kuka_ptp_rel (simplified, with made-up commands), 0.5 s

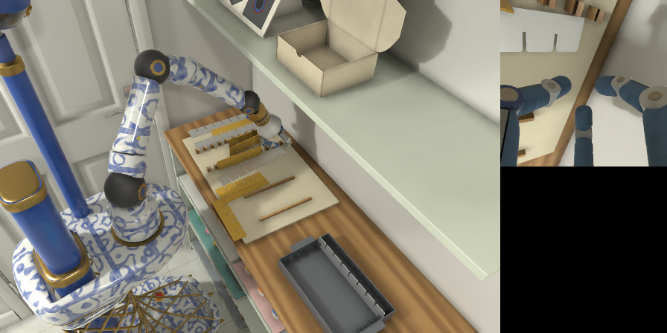R joints -39 39 -45 105 53 21 -18, 638 13 96, 50 -10 -86, 80 -31 51, 28, tips 0 -22 146, 19 11 146, -19 11 147. Torso joints 540. Base. Camera -113 -831 1126, 41 56 -72, 80 -60 -1

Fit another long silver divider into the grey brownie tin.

PTP_REL {A1 1.55, A2 1.73, A3 5.14, A4 -0.72, A5 -0.37, A6 -4.22, A7 -5.73}
GRIP(27.9)
